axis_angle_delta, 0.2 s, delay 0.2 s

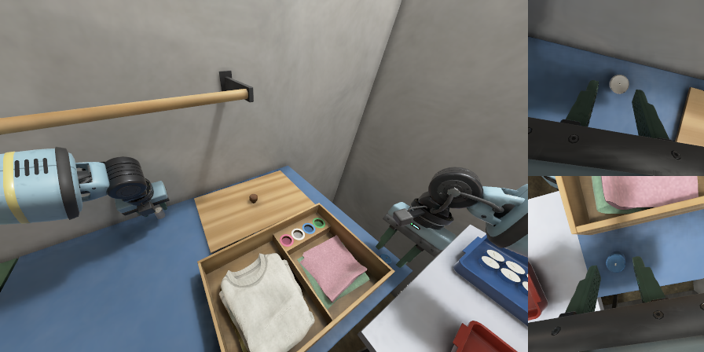R 447 -322 53, -12 23 -97, 87 50 1, 43. L 591 348 53, 37 21 -91, 51 -86 0, 45. Base. Head 0 38. Camera 215 0 481, 79 0 -61, 0 -100 0

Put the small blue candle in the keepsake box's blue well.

right position: -0.3 0.3 -1.8; gripper: 4.2
left position: 1.0 0.3 -1.7; rotation: -0.21 -0.95 -0.24 0.1; gripper: 4.2
base: 0.0 0.0 0.0
head: 0.0 0.1
